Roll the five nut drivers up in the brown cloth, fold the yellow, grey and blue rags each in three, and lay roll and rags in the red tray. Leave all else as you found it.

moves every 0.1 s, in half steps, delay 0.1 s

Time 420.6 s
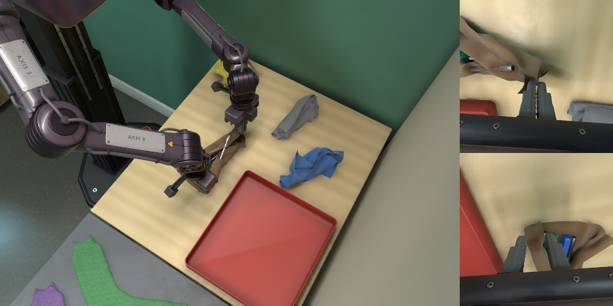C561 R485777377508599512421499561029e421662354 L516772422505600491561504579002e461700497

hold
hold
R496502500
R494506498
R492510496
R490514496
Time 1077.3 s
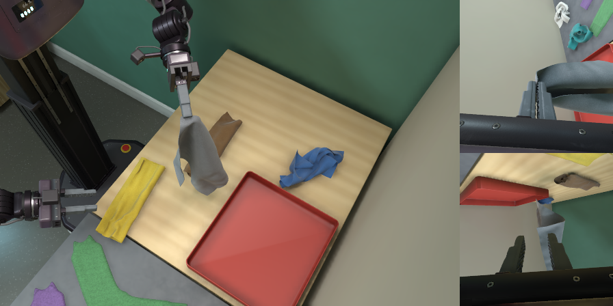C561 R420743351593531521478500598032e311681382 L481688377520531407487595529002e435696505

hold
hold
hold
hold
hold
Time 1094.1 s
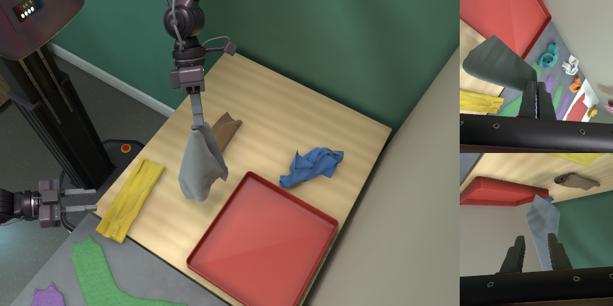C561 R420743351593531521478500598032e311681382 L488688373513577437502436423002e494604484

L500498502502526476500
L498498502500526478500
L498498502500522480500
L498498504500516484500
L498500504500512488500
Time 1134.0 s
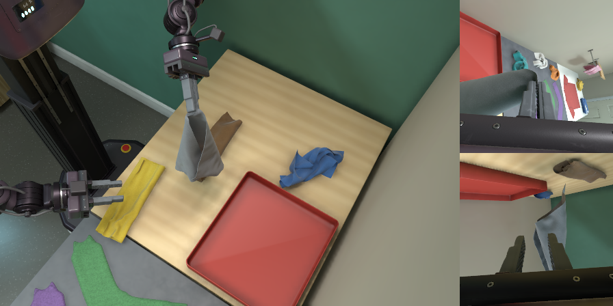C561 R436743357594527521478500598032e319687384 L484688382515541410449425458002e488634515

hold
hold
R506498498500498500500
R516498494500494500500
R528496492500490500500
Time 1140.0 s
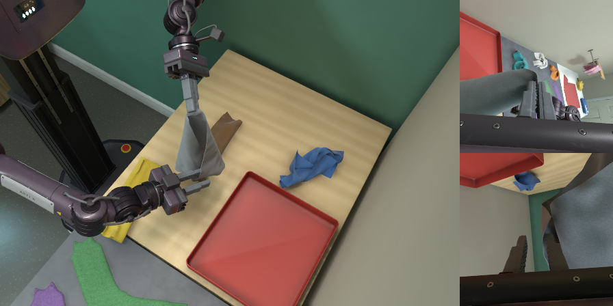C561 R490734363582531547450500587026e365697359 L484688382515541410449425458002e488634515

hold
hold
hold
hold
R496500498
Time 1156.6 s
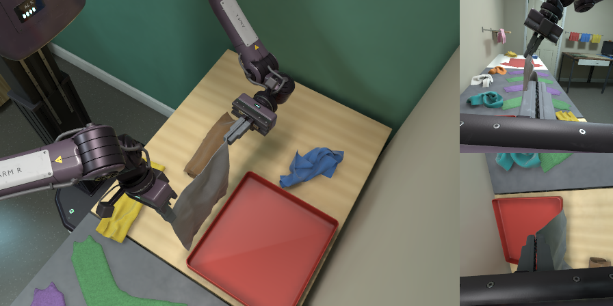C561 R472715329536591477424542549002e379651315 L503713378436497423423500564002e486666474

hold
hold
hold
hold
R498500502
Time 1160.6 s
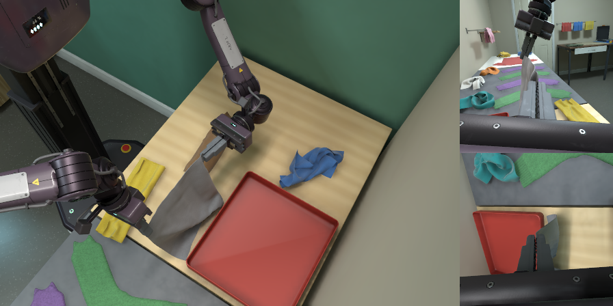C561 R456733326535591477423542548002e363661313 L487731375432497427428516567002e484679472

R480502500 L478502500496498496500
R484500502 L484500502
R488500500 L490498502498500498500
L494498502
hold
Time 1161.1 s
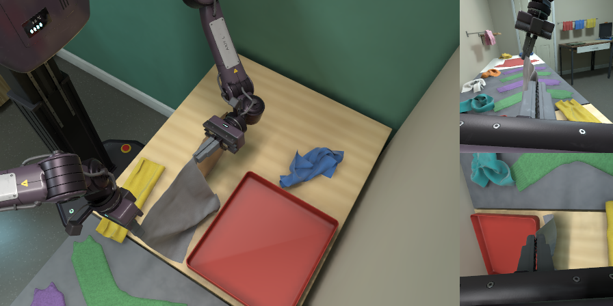C561 R452734326535591477423542548002e359660312 L483732375432496426427520566002e484679474

hold
hold
R498498504
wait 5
R498496502 L498494502
hold
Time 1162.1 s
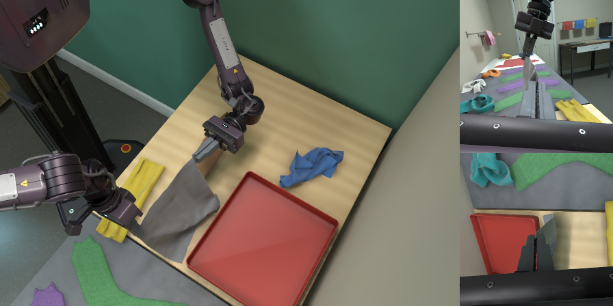C561 R452734326535591477423542548002e359660312 L483732375432496426427521566002e484679474

R500496500
hold
hold
hold
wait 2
R494500504 L494500504498500498500
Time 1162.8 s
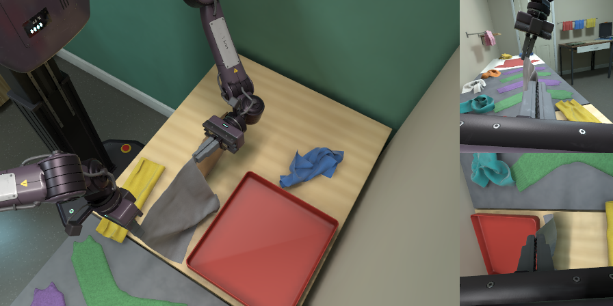C561 R452733326535591477423542548002e359660312 L483732375432496426427521566002e485679474

R492502508 L492502506
R488504510 L488504510498502498500
R486506510 L486504512498502496500
R484506510500500498500 L484506512496502496500
R484506512 L484506512496504496500
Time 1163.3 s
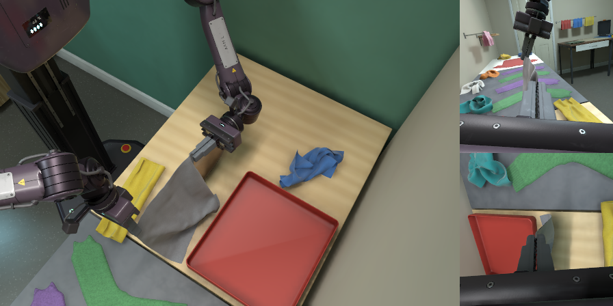C561 R450735327535591477423542548002e358660312 L481733376432497427428523566002e485679474

R482508514 L480508512496504496500
R484508512 L482508512496504496500
R484508512 L482508514496504496500
R484508514 L484508512496502496500
R484508512 L484508512496502496500
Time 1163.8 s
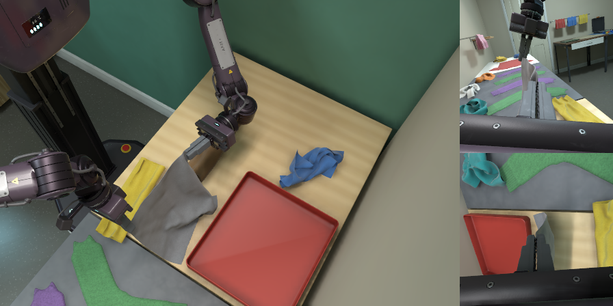C561 R445737330536591477423542548002e354660313 L476736379429497430432528567002e484680475

R484506512 L484506512
R488506510 L488504510498502498500
R492504506 L492502506498502498500
L494500504498502498500
hold
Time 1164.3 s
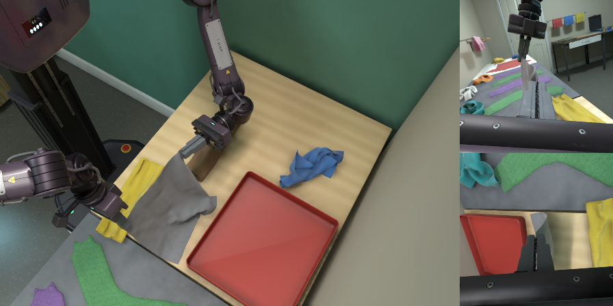C561 R442739332536591477423542548002e352660313 L473738381428497431433531568002e484680475

hold
hold
R498498504
hold
hold
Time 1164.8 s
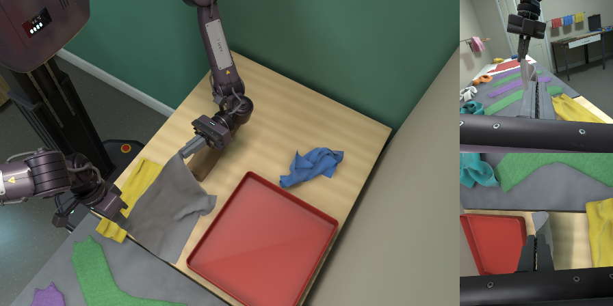C561 R442739332536591477423542548002e351660313 L473738381428497431434532568002e484680475

hold
R498504502 L498504504502498500500
R498508504 L496508506
R498514506502500502500 L492514510504496498500
R496518508502498504500 L490520512506494498500
R494522508 L490522512506492500500
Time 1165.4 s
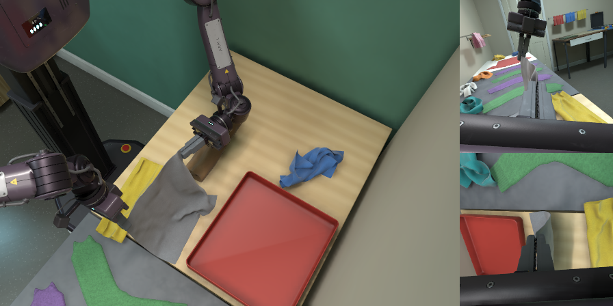C561 R442742333535591478423541549002e352660313 L473740382430499429432530567002e484680476

R494522508500498504500 L488524512506492500500
R494522508502498504500 L488524512508492498500
R494522510502498504500 L488522512508492498500
R492524510502496504500 L490522512508492498500
R492522510502496504500e512504502 L488524512508492498500
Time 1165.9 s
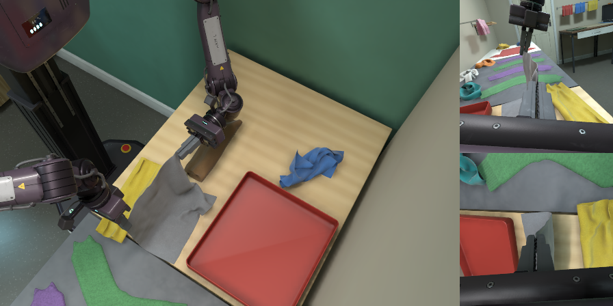C561 R441748335532593480421538548002e353663314 L470747385435504424428526564002e485679478

R492522508502498504500 L488522512506492498500
R492522508502498504500 L488522512506490500500
R490522510502498506500 L486522512510488502500
R490520510504500508500 L486522512510486504500
R488520512504500508500 L488520512510484504500
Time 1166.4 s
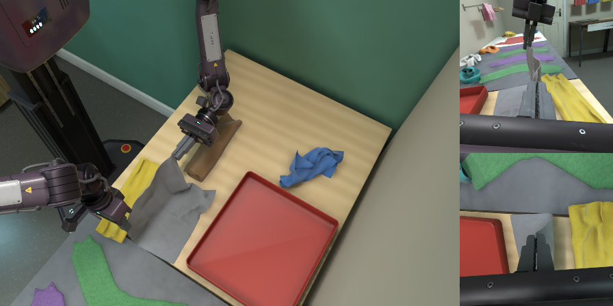C561 R439755337528595483418533546002e355665314 L467754388443511419421521558002e485678481

R488522510504500508500 L486522512510484504500
R488522512504500508500 L488520512510484504500e494506524
R486520510506500506500 L486520512510484506500e494506526
R486520510506500506500 L486520512510484506500e494506520
R486520512504500508500 L486520512510486504500
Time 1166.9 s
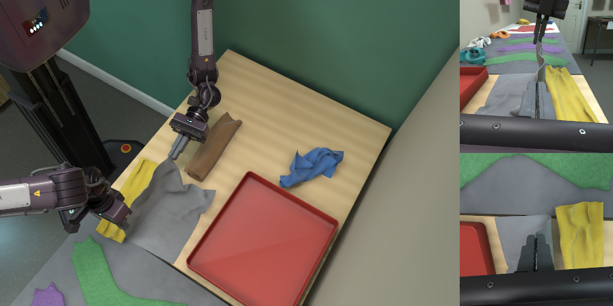C561 R436761339521597487416524548002e357667315 L463760390455516412412511547002e484679487

R486520512504500508500 L486518512510484504500
R486520512504500508500 L488518510510484506500
R486518512504500506500 L486518510510486506500e490508520
R486516512504500506500 L486516510510488504500e490508522
R488512508504500504500 L490512510508490502500
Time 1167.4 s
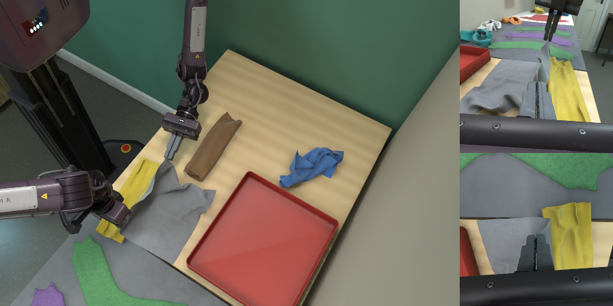C561 R432767342514599491414517549002e359670316 L460766393466523409406503535002e482680491

R490508506502500504500 L494506506504492502500
L496502502
L498500500
hold
hold
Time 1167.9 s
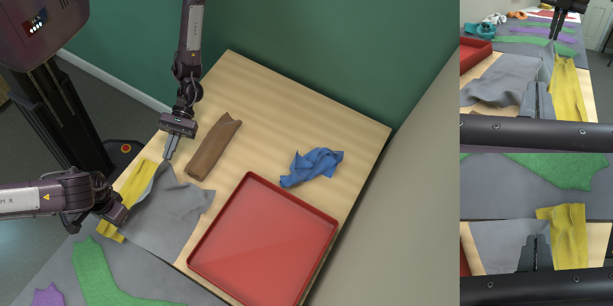C561 R431768343512599492414514549002e360671317 L459767394470525408405501531002e481681494

hold
L498498502502496502500
R500500500502500502500 L500500500504494506500
R502500498 L504502500506490510500
R504500498502500504500 L504502500508486512500
R506500500504500504500 L504500500508484514500
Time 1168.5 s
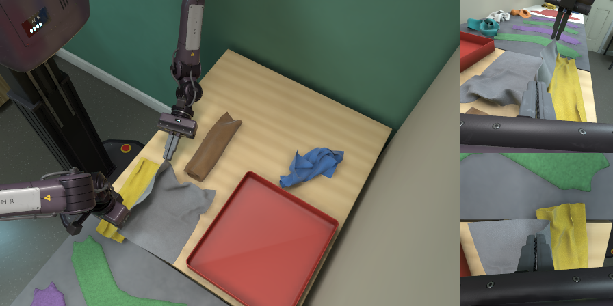C561 R431768343511599493414513549002e360671317 L459767393473526407404496527002e481681495

R506500500504500504500 L504500498508484516500
R504502496502500504500 L506502498510482516500
R504504496502500504500 L504504498510482516500
R506504498504500506500 L506504498510482516500
R506502498 L506504498510482516500
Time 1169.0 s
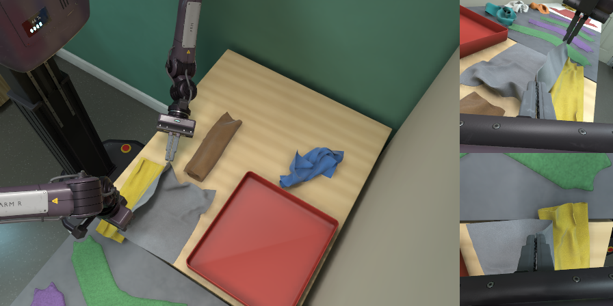C561 R433769342507600496413508549002e364672317 L461768393484531406403480510002e480682497

R506502496502500504500 L506504498510482516500
R506504498502500504500 L506504498510484516500
R506504498504500506500 L504504498510484516500
R504504498504500506500 L506504498510482514500
R506504496502500504500 L506504498512484514500
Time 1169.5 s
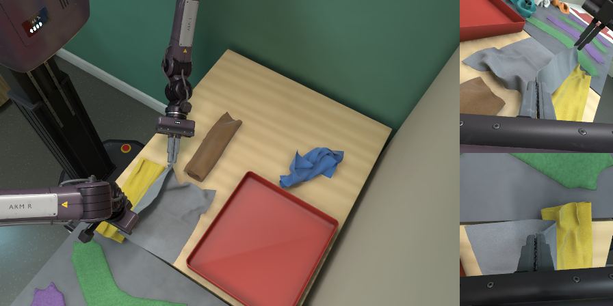C561 R435771341502600499413502549002e368673318 L463770392494538408407465492002e479682499

R506506496502500504500 L506506498514486516500
R506506498504500504500 L508506496514488516500
R506506496502500504500 L508506496516490516500
R506508496502500504500 L508506496516490516500
R506508498504500504500 L506508496516490518500
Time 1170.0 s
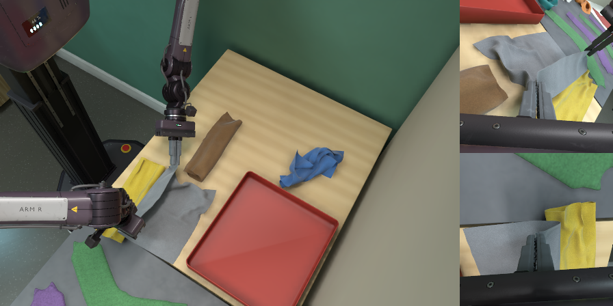C561 R437772339498600502413497549002e372674319 L465772391499549413415453475002e480681500

R506508496502500504500 L506510498518490518500
R508508496502498504500 L506508496518490516500
R506510496502500506500 L508508496516490516500
R506512496502500504500 L506510496516490516500
R508512496504500504500 L508510496518492516500
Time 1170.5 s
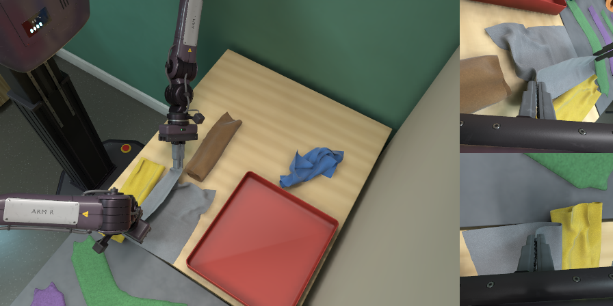C561 R439775338493600504413492549002e378676321 L467774389498562421427445459002e481679498

R508514496504500504500 L508510496520492514500
R506516496502500506500 L506510496520494514500e514490470
R504518498502500506500 L506510496520494512500
R506518498504500506500 L506512496520496512500
R504516498504500504500 L504512496520496512500
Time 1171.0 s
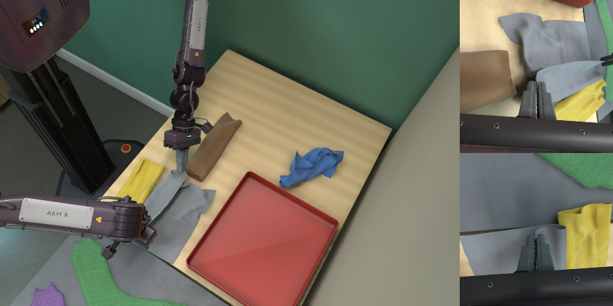C561 R442780337489599507414487549002e384678324 L470778388493574433438445445002e484677492

R502512500502500502500 L504508498516498508500
R502510500500500502500 L500504498510498504500
R500504502500500502500 L500502500506498502500
hold
hold
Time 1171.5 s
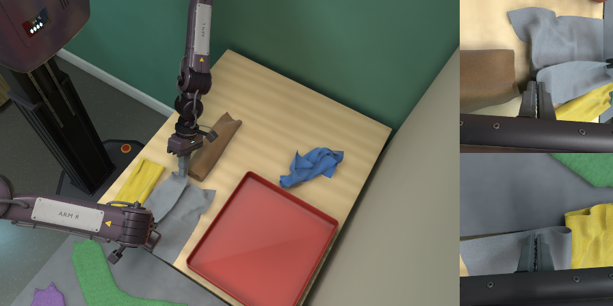C561 R443784336486599509414483548002e388679327 L471780387489581443443448436002e485677487

R498498500
hold
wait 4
L498500500
hold
hold
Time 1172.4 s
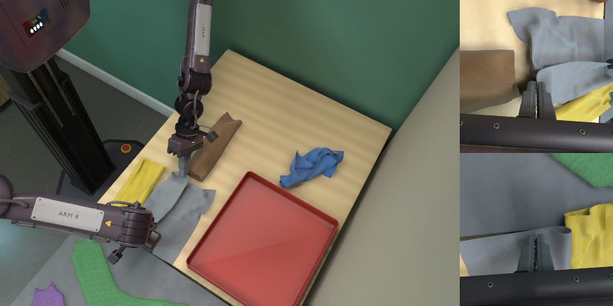C561 R443784336486599509414483548002e388679327 L471780387489581443443448436002e485677487

hold
R500498502500500500510 L498498502500500500510
R502498500 L498498500500500500507
R504498498
R504498498500500500519 L496496498498500500513
R504498496 L496496498
R506498496500500500507 L496496498500500500509
